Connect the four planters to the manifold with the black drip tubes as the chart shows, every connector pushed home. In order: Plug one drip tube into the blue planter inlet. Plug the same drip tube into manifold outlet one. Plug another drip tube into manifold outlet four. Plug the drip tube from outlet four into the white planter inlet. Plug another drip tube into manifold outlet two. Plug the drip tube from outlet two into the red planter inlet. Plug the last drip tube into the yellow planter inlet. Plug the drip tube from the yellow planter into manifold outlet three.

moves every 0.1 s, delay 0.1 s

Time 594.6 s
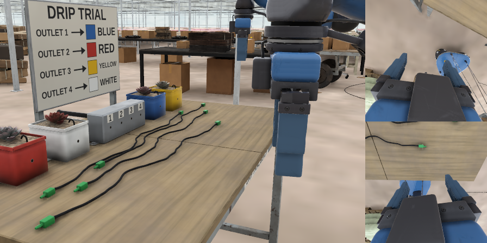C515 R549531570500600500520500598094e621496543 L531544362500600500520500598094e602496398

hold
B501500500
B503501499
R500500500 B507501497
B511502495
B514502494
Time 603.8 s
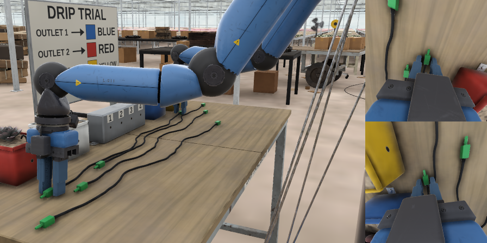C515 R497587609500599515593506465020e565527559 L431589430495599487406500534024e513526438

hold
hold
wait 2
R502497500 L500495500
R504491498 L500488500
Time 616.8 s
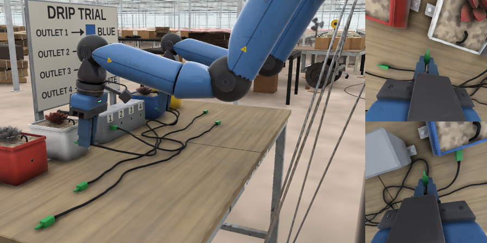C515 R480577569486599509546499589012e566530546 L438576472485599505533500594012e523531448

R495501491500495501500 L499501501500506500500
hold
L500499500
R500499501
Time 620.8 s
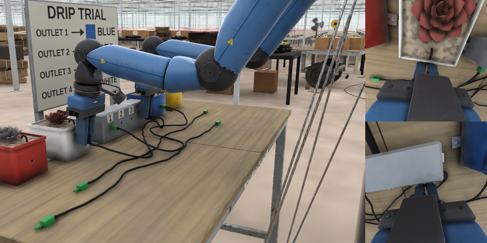C515 R467579560486599505540501592012e554524544 L434579484487599505540500591012e517526453

hold
hold
hold
hold
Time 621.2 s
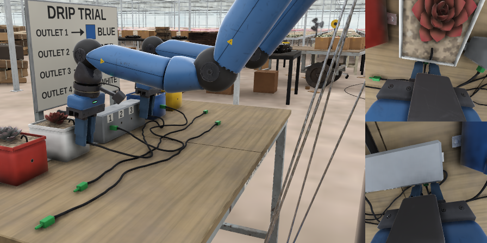C515 R467579560487599505539500592025e554524544 L434579484487599505540500591025e517526453

R500498499 L501499500
R503493498 L504494499
R508487497500501500500 L508487497500499500500
R515479497500502500500 L513479493500498500500
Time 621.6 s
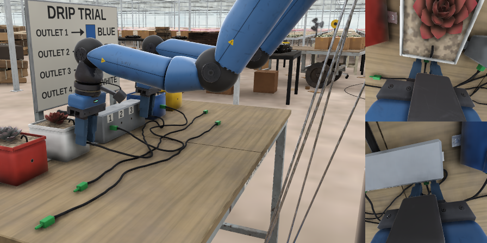C515 R468578559487599505540500592025e555524544 L435578484488599505540500592025e518527453

R521475498500504500500 L516474489500496500500
R523480508500510500500 L513480484500490500500
R525490520500517500500 L508490480500482500500
R527497529500523500500 L504497476500476500500
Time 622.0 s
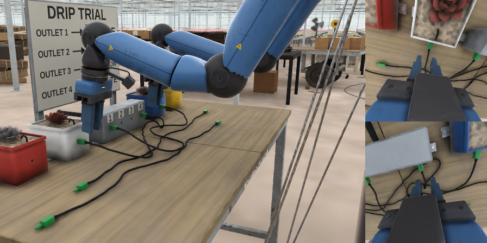C515 R476569560487599506547500588025e561528543 L441568479487599504532500595025e522529451

R529499534500527499500 L502499473499473500500
R530500536500529499500 L503500472500471500500
R530500536500529499500 L503500472500471500500
R530500536500528499500 L503500472500472500500
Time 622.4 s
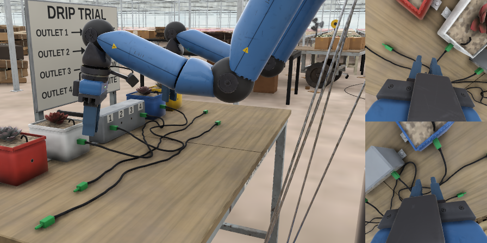C515 R489568574491599511578500563025e568531547 L442567467486599499492500600025e525531447

R531502536500528500500 L503501472500472500500
R530505536501529500500 L503505472500471500500
R530508535501529499500 L503508473500471500500
R530510535500528499500 L503510473499471500500
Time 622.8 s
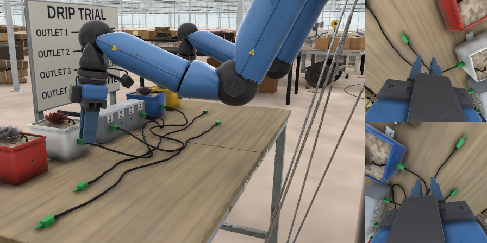C515 R502569590496599513597500523025e574533550 L444568455488599493450500587025e527532444

R530511535500528500500 L503511473499472500500
R529511534500527500500 L503511474500473500500
R527510530500525499500 L503510476500475500500
R520507522501518499500 L502508482500481500500
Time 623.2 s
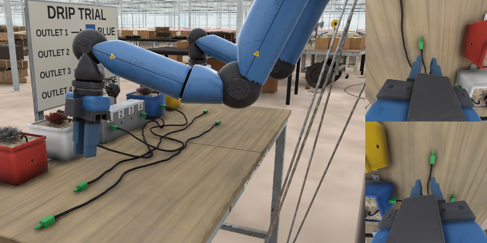C515 R515574606503599513598500480025e578533554 L445573443492599488418500557025e528533441

R512504514501511500500 L501505489500488500500
R506502507 L501502494
R502500502500501500500
L500499500500500500500
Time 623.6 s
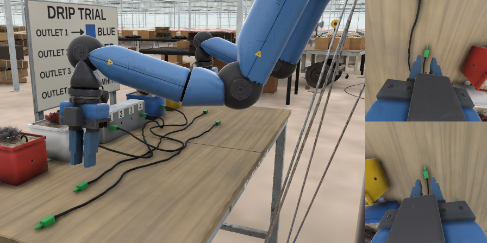C515 R522576613505599512592500462025e579533556 L446576437494599487408500540025e528533440

hold
R500501500 L500501501
R500509500500501500500 L500509501
R500517499501502500500 L499517501
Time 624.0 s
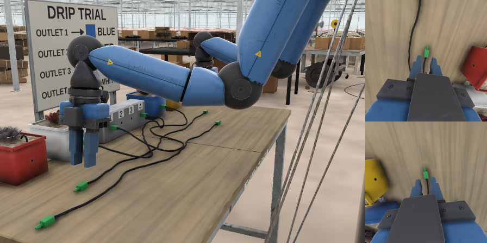C515 R522576613506599512592500462025e579533556 L446576437494599487408500540025e527533440

R500523500 L500523501
R500525500 L500525501
R500519500 L500519500
R500511500 L500510500
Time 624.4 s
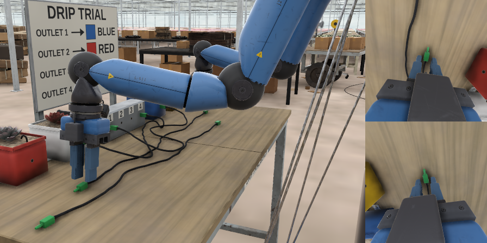C515 R522586613506599513592500460025e580534555 L446586438495599487408500540025e528533440

L500504500
L501501500500499500500
hold
R500500500500500500475 L500500500500500500475
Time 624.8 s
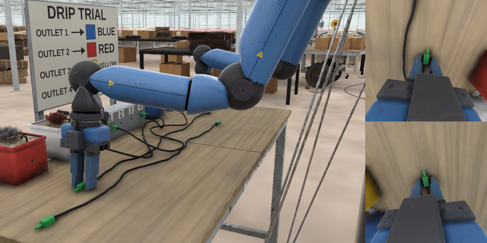C515 R522589613506599513592500460025e580534555 L446588438495599487408500539025e528533440

hold
L500499500
hold
hold
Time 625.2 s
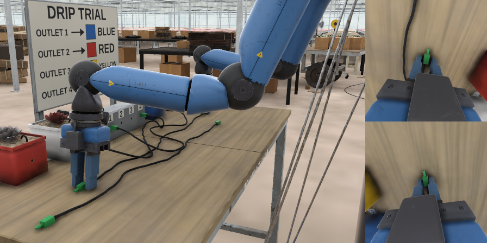C515 R522589613506599513592500460012e580534555 L446588438495599487408500539022e528533440

hold
hold
hold
R501495500 L500495500
R500488499 L500489500
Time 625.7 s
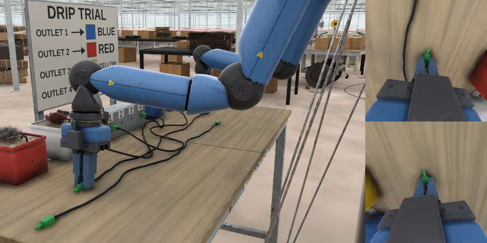C515 R522588613506599513592500460012e580534555 L446588438495599487408500539012e528533440

R498480496500498500500 L499480500500502500500
R495472492500495500500 L498472499500505500500
R487471480500489500500 L495471498500512500500
R479475467500481500500 L492475497500519500500
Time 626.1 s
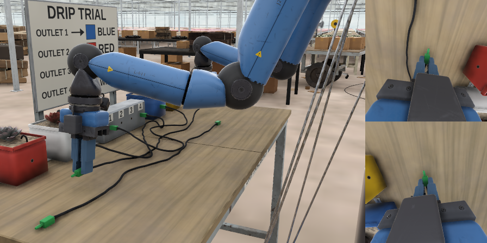C515 R520578610505599514594500465012e580534555 L445578438494599487411500545012e528533440

R474484458500476500500 L490484497500524500500
R470492453500473500500 L489492497500527500500
R469498452500472500500 L488497497500528501500
R469500452500472500500 L489499496500528501500
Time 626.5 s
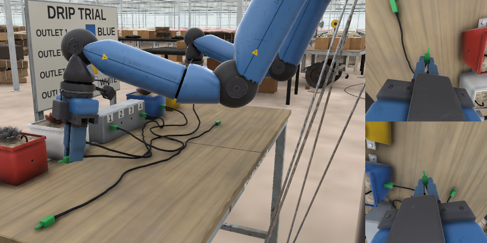C515 R508572591499599515600500503012e578534549 L440572436489599491434500575012e525532439

R469501452499472500500 L489500497499529500500
R468501452499471500500 L488501498499529500500
R465502453500471501500 L485502499500528501500
R463504453500472501500 L482503500500528501500
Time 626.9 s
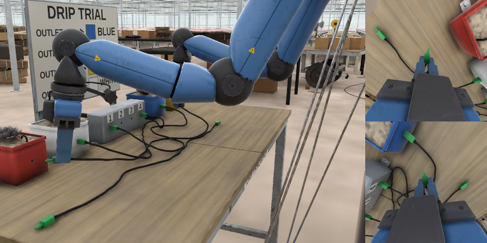C515 R493573570493599514589500546012e574534544 L435573435486599496472500596012e522531438

R461505454500472500500 L481504501500529500500
R460506456500472500500 L480505501500528500500
R461506458499473501500 L481505501500527501500
R465505461499475501500 L483504501500525501500
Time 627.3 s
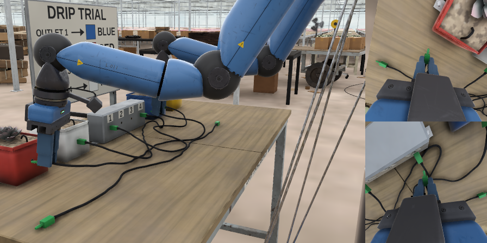C515 R476576550488599510562499579012e564530539 L426575436485599502515500599012e515527436

R474503471500482501500 L488503501500519500500
R484501482500489501500 L492501501500512500500
R493500492
R498500499500499500500 L500499500500501501500
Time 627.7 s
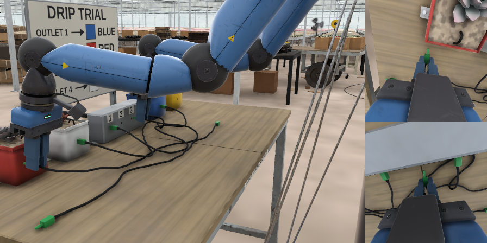C515 R466577538485599507541500591012e555525535 L421576436486599506540500592012e510523435

hold
L500499500
hold
hold
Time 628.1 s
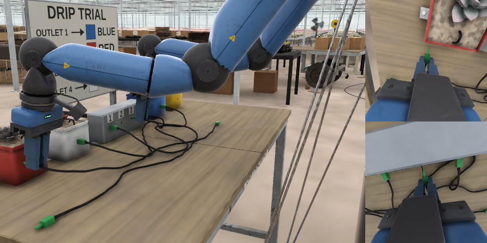C515 R466577538485599507540500592012e554524535 L421576436485599506540500592012e510524435

hold
R498500496 L501501505
R495501492 L502502510
R490503487 L504504516
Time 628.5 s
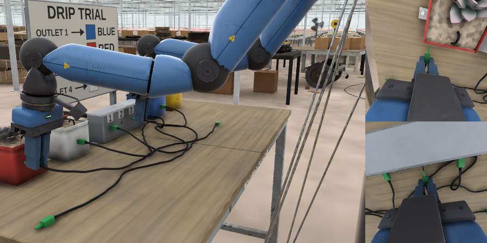C515 R465577537485599507540499591012e554524535 L421577437485599506540500592012e510524436

R487505483499500500500 L504506520500501499500
R489503486 L502505517
R492501492 L500503511
R493500498 L498501506
